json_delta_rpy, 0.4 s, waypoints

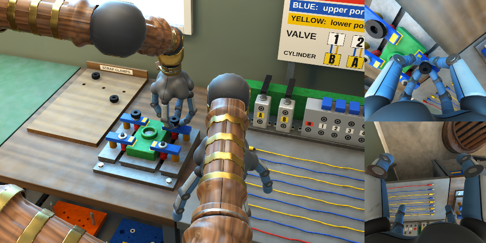R 621 -163 223, 0 0 -100, 0 100 0, 195, tips 0 -110 179, 109 0 179, 0 109 179, -109 0 179. L 660 302 111, 0 0 -100, 66 75 1, 35, tips 0 27 179, 27 0 178, 0 -27 178, -27 0 178. Base. Camera 328 -757 952, 25 75 -61, 94 -34 -3

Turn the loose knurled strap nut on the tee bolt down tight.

{"right": {"position": {"x": 0.1, "y": 0.5, "z": 0.0}, "rotation": {"roll": -0.1, "pitch": -0.1, "yaw": 0.0}}, "left": {"position": {"x": -0.1, "y": -0.1, "z": -1.7}, "rotation": {"roll": 0.1, "pitch": 0.2, "yaw": -23.8}, "grip": 0.16, "thumb": {"thumb_x": 0.0, "thumb_y": -2.5, "thumb_z": 0.1}, "index": {"index_x": -6.6, "index_y": -0.1, "index_z": -1.2}, "middle": {"middle_x": -0.1, "middle_y": 3.9, "middle_z": -1.1}, "ring": {"ring_x": 3.3, "ring_y": -0.4, "ring_z": -1.1}}, "base": {"forward": -0.1, "left": 0.2, "turn_left": 0.0}}
